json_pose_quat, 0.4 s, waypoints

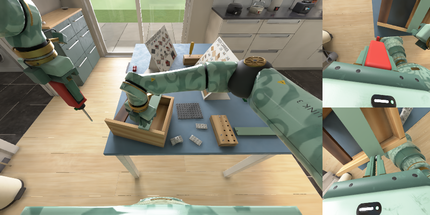R 412 78 185, 2 1 -100, -53 -85 -2, 6. L 403 280 365, 1 0 -100, -28 -96 -1, 42. Base. Head 0 50. Camera 130 0 630, 64 0 -77, 0 -100 0
{"right": {"position": [0.412, 0.078, 0.185], "rotation": [0.009, -0.961, 0.277, -0.006], "gripper": 0.006}, "left": {"position": [0.403, 0.280, 0.365], "rotation": [0.003, -0.990, 0.142, -0.003], "gripper": 0.042}, "base": [0.000, 0.000, 0.000], "head": [-0.001, 0.874]}

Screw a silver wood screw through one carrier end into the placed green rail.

{"right": {"position": [0.412, 0.077, 0.184], "rotation": [0.009, -0.961, 0.278, -0.006], "gripper": 0.022}, "left": {"position": [0.403, 0.280, 0.366], "gripper": 0.032}}
